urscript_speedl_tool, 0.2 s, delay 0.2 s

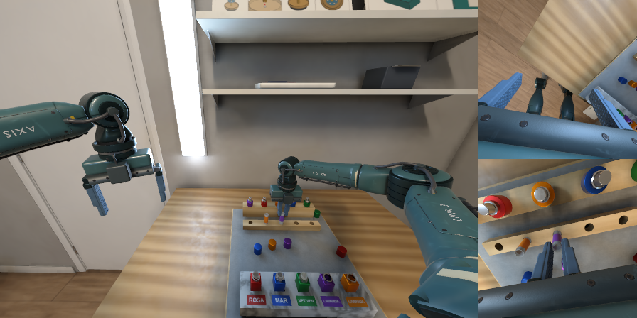R 178 456 504, 0 100 0, 100 0 -1, 15. L -246 243 304, 0 100 0, 91 0 41, 110. Base. Camera 547, 0 40 92, 100 0 0

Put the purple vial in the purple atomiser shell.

speedl(in_tool([-0.080, 0.024, -0.121, 0.00, 0.00, 0.00]), a=5) # right
rq_move(234) # right
speedl(in_tool([0.000, 0.000, 0.000, 0.00, 0.00, 0.00]), a=5) # left
rq_move(0) # left
set_base([0.000, 0.000, 0.00])
